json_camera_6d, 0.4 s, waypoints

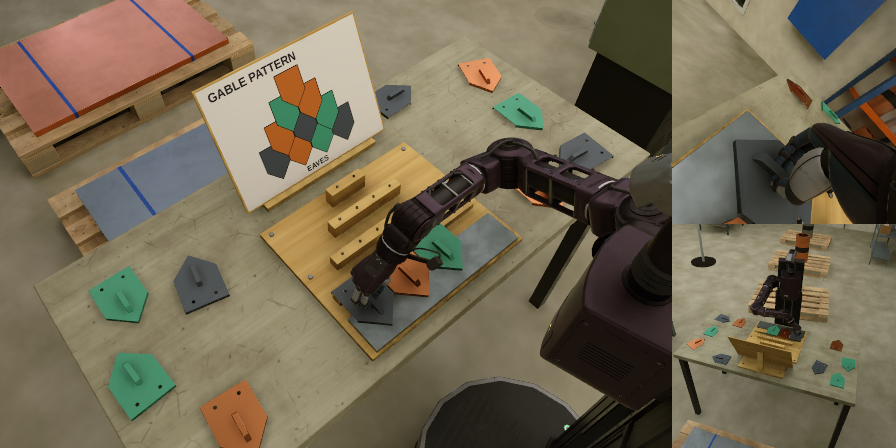R 71 151 1137, -1 57 82, -78 50 -36, 10, tips 12 29 103, 19 51 104, 5 52 104, -8 36 47, -18 35 43. Base. Camera 1055, -2 -58 -81
{"arm": {"position": [0.071, 0.151, 1.137], "rotation": [0.622, 0.649, -0.439, -0.783, 0.505, -0.363], "gripper": 0.010, "thumb": [0.012, 0.029, 0.103], "index": [0.019, 0.051, 0.104], "middle": [0.005, 0.052, 0.104], "ring": [-0.008, 0.036, 0.047], "little": [-0.018, 0.035, 0.043]}, "base": [0.000, 0.000, 0.000]}

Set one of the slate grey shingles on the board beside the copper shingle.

{"arm": {"position": [0.070, 0.132, 1.112], "rotation": [0.622, 0.649, -0.439, -0.783, 0.504, -0.364], "gripper": 0.017, "thumb": [0.012, 0.025, 0.103], "index": [0.019, 0.056, 0.104], "middle": [0.005, 0.056, 0.104], "ring": [-0.008, 0.035, 0.048], "little": [-0.018, 0.034, 0.043]}, "base": [0.000, 0.000, 0.000]}
